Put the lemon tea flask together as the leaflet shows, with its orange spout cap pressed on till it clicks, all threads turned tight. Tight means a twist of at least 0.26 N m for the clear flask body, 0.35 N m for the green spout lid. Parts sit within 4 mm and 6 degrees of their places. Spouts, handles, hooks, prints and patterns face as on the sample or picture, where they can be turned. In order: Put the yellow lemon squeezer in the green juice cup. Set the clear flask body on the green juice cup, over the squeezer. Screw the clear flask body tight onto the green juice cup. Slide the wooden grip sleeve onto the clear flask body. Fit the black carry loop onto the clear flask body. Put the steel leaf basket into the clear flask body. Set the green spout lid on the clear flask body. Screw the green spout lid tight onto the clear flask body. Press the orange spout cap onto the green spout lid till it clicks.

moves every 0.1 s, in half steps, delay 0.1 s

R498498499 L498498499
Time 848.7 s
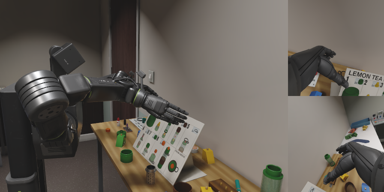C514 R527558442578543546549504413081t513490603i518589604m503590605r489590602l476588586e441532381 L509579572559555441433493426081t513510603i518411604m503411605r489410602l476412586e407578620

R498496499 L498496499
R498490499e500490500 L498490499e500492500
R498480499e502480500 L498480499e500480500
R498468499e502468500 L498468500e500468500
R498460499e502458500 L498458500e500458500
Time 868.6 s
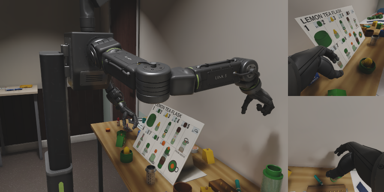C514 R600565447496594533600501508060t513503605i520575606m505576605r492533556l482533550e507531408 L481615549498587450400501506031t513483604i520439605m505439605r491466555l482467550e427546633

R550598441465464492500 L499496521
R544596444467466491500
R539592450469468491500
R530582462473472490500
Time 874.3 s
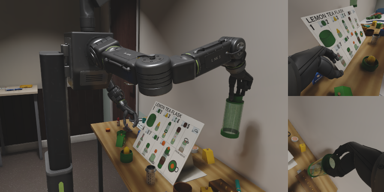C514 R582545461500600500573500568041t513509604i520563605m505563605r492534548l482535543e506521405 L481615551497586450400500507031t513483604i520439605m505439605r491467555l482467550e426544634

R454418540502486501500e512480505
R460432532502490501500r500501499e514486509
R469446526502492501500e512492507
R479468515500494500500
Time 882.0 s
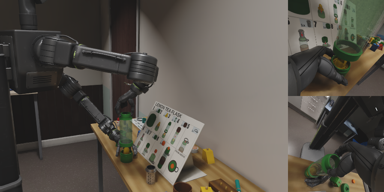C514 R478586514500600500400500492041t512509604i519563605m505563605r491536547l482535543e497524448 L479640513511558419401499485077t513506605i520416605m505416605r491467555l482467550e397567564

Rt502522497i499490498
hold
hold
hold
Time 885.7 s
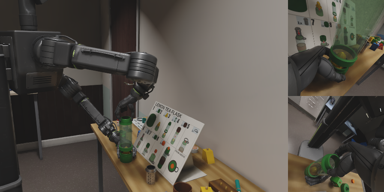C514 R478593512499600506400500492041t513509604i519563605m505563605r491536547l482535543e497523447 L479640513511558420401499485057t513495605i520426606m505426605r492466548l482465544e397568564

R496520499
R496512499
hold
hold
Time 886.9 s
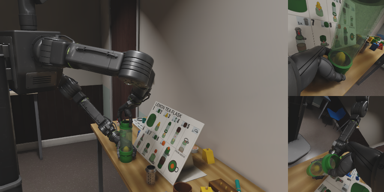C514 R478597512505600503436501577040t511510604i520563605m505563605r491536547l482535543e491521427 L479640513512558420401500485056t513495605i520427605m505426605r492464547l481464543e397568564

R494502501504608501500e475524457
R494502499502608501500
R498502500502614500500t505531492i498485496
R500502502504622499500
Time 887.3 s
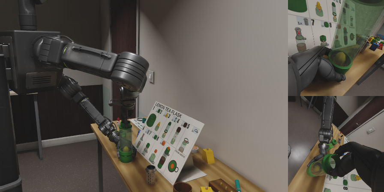C514 R478597512506600500495500600040t512510604i520563605m505563605r491536547l482535543e487526421 L479640512512558420401500485056t513495605i520427605m505426605r492464547l481464543e397568564

R501502504506618499500
R500502502504604499500 L498498500500500500500
R498500500501576498500e510538543
R498500500500544498500 L498498500
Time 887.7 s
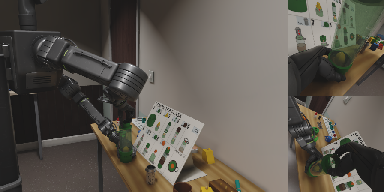C514 R478597512505600499558498582040t513510604i520563605m505563605r491536547l482535543e488534426 L479640513512558420401500485056t513495605i520427605m505426605r492464547l481464543e397568564

hold
hold
hold
Rt503524496i499488498m500488497
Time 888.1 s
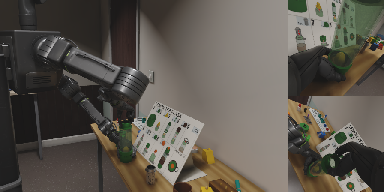C514 R479597512505600498568498573041t514510605i520564605m505563605r491536547l482535543e489535428 L479640513512558420401500486056t512495605i520427605m505426605r492464547l481464543e397568564

Rt501508499i500496499m500496499
R496502499t500499500i500501500m500501500
R495502497500498500500t500499500i500501500m500501500
R493500496503490503500t500498500i500502500m500501500
R495496495506474507500t500498500i500502500m500502500
R495498497504446507500t500496500i500505500m500506500r500499501l500500501
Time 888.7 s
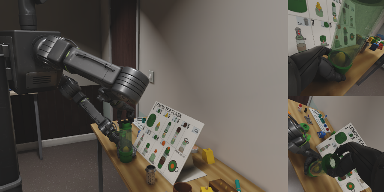C514 R478597512505600499565498576046t514508604i520567605m505566605r491536547l482535543e488533426 L479640513512558420401500485056t512495605i520428605m505426605r492464547l481464543e397568564

R496498499501420504500t500493500i500511500m500512500r500500503
R496500499499398502500t499495500i500511500m500513500r500499503l501498504
R498498499498388500500i500508500m500508500r501498504l501497504
R500496500500388500500t499500500i500501500m500502500r500499505l501498505
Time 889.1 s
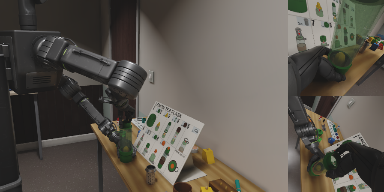C514 R477598512502600499522501598064t513502604i520578605m505578605r491535550l482534545e487526420 L479640513512558420401500485056t513495605i519427605m505426605r492464547l481464543e397568564

R501494504500392500500i500498500m500498500r500499504
R501494504500394500500i500497500r500500503e524480540
R499496504500392500500m500498500l500500501
R497496503500388500500r500500501l500500501
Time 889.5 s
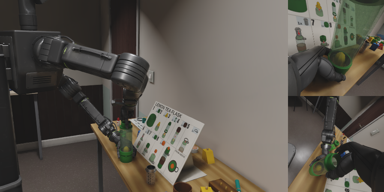C514 R478597512503600500458501591062t513502604i520577605m505577605r492534554l482533549e490523425 L479640513512558420401500485056t513495605i519427605m505426605r492464547l481464543e397568564

R495496503500384502500
R492496502499382502500
R494496501498380500500e525512595 Lt501469495i500515499m500515498
R494496501498380499500 Le497504497
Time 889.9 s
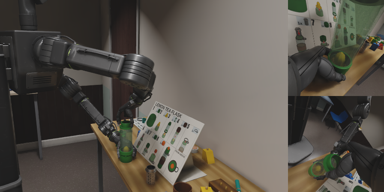C514 R478597512502600501410501543062t512502604i520577605m505577605r492534555l482533550e494525438 L479640513512558420401500485056t513495605i519427605m505426605r492464547l481464543e397568564

R496498501498382499500e522480610
R496500499496396499500e518464611
R498500500496414499500e512450596
R498500499498446499500
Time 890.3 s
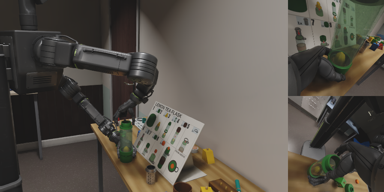C514 R478597512501600502403501477062t512502604i520577605m505577605r492534555l482533550e498521455 L479640513512558420401499485056t512495605i520427605m505426605r492464547l481464543e397568564

R498500499498474499500
hold
hold
hold
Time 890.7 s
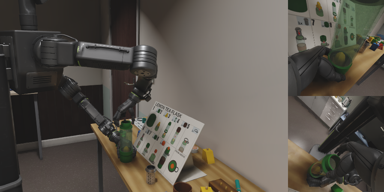C514 R478598512501600501408501461062t512502604i520577605m505577605r492534555l482533550e498519459 L479640513512558420401499485056t512495605i520427605m505426605r492464547l481464543e397568564

R499498502t500503500i500497500m500497500e500490510
R501498504t500505500i500495500m500495500e500490510 L496498501
Rt500505500i500495500m500495500e500488510
Rt500505500i500495500m500495500
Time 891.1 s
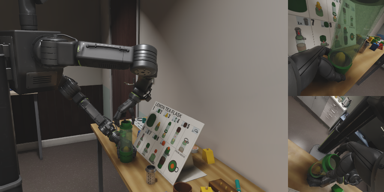C514 R478598512501600501408501461055t513505604i520573605m505573605r492534555l482533550e498517460 L479640513512558420401500485056t512495605i520427605m505426605r492464547l481464543e397568564

Rt500505500i500495500m500495500
Ri500495500m500495500
Rt500504500i500495500m500495500
Rt500504500i500495500m500495500
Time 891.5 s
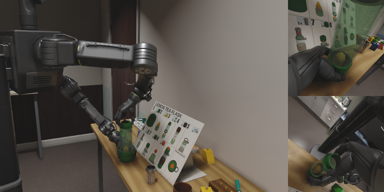C514 R479598512501600501408501461045t513510605i520567605m505568605r492534555l482533550e498517460 L479640513512558420401500485056t512495605i520427605m505426605r492464547l481464543e397568564

Rt500499500i500495500m501500500
Rt501511499m500496499l500500499
Rt501523496i499491498m500491497r500500498l501500498
Rt502532492i498487497m499486496
Ri498486497r500500497l501500498
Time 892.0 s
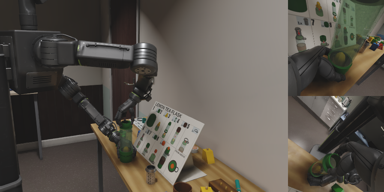C514 R479598512501600501408501461041t513512604i520565605m505566605r492534554l483533548e498517460 L479640513512558420401500485056t512495605i520427605m505426605r492464547l481464543e397568564

Rt502531492i498484497m500484496l501500498
Rt502530492r500500498
R498498499500504500500t501522495i499488498m500488497r500500498l500500498
R498498499500528500500r500500498l500500498
R496498501502558500500r500500498
R496498499502588500500i499489498r500500498l500501498e498500431
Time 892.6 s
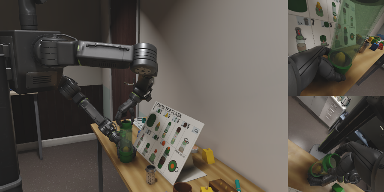C514 R479598512501600501405501469041t512511604i520565605m505565605r492534551l483533545e498517457 L479640513512558420401499485056t512495605i520427605m505426605r492464547l481464543e397568564

R498498499502606500500t503524495r500500498
R498498499502616500500t504527494i499487498m500486496r500501498
R498498500502618501500t504530492i499486497m500485495l500501499e484492407
R498500500502620501500t504531491i498485497m500484495
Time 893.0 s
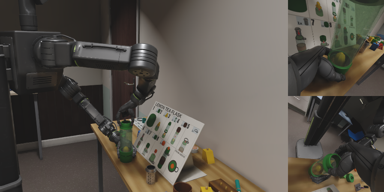C514 R479598512502600500405502531041t512512604i520565605m505565605r492534548l482534544e496517442 L479640513511558420401499486056t512495605i520427605m505426605r492464547l481464543e397569564

R498500500504618501500i498485497r500501499e477496419
R498500499502614500500l500501500e474508426
R496500499502608500500e474518432
R494500499502604501500e472534443
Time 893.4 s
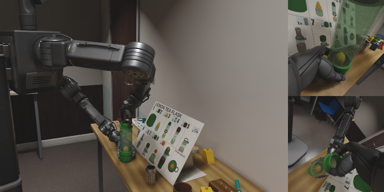C514 R479598512502600499454502589040t511512604i520565605m505566605r492535547l482535543e492517429 L479640512511558420401499486056t512495605i520427605m505426605r492464547l481464543e397568564

R496500501504602499500
R498500500504604499500
R498500500503608497500t505530492r499501499
R499498502504602499500
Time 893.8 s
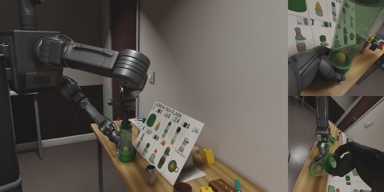C514 R478598512501600499506501600040t511512604i520565605m505566605r492535547l482535543e488524422 L479640512511558420401499486056t512495605i520427605m505426605r492464547l481464543e397568564

R500498502503592497500
R500498502503564497500 Lt503469495i498515499
hold
R498498500501512498500
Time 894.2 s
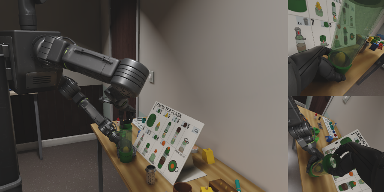C514 R478598512501600500553499585040t512512604i520565605m505565605r491536547l482535543e489529425 L479640512511558420401500486056t513495605i520427605m505426605r492464547l481464543e397568564

hold
hold
Rt504528493i498486497m500486496
R496500501500502500500t502513498i499494499m500493498
Rt500499500i500501500m500500501
